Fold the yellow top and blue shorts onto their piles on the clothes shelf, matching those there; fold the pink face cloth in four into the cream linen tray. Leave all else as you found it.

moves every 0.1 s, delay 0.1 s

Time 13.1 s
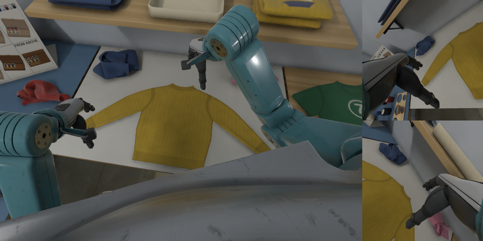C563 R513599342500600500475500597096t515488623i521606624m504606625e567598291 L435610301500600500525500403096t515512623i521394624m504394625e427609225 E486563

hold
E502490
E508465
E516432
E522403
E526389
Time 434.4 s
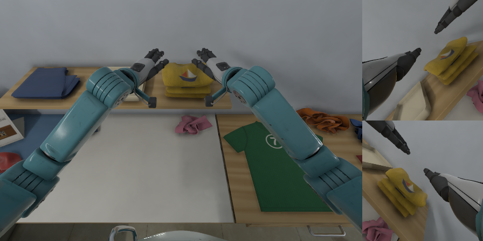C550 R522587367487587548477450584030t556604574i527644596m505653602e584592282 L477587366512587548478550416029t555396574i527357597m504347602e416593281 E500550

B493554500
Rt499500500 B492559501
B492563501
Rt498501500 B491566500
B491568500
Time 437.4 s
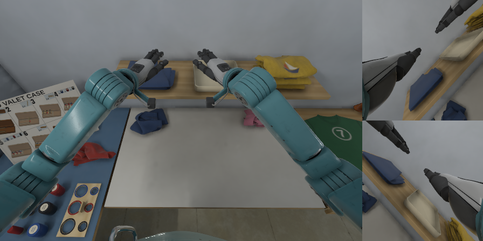C550 R524588366487587548477450583030t555604574i527644596m505653602e586592280 L476588365512586549477550417029t555396574i527357597m504347602e415593280 E500550

R531515478503495501500t499500500 L470515483503503499500
R533517475503495501500t500500501 L468517482503504499500
R533518475503494501500 L468517482502503499500
R533518476502494501500 L467517482502503499500
R532517477502494501500 L469517483503503499500
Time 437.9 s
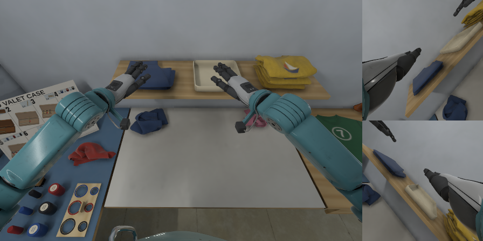C550 R537595356481584551471446579030t555604575i527644596m505653602e605593263 L463595358516584552474554420029t555396574i527357597m504347602e399595264 E500550

R525513480502495501500t500500499 L475514485502502499500
R518510486501497500500 L482510489501502499500
R509505494 L491505495
R503502499500499500500
hold
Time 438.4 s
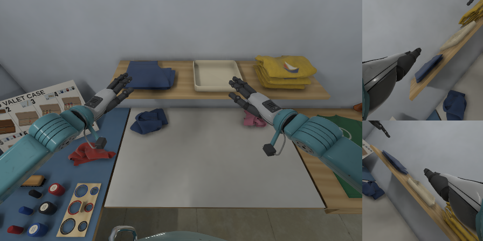C550 R550602346476582552465443574030t555604574i527644596m505653602e617586249 L450602351520582554472558423029t555396574i527357597m504347602e388591251 E500550

hold
L500500500
Lt505503502i499502503
Lt520521513i498507508m500507507
R500500500 Lt521550531i496521519m500519515
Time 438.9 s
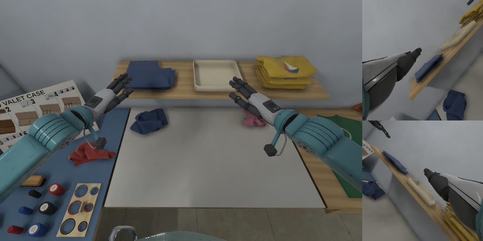C550 R550602346476582552465443574030t556604574i527644596m505653602e618586249 L450602351520582554472557423030t558398575i527358598m504347603e388591251 E500550

Lt497577544i495530522m500529517
Lt453589538i497523516m500537515
Lt441570519
Lt461538503i499509504m500515504
Lt481517497
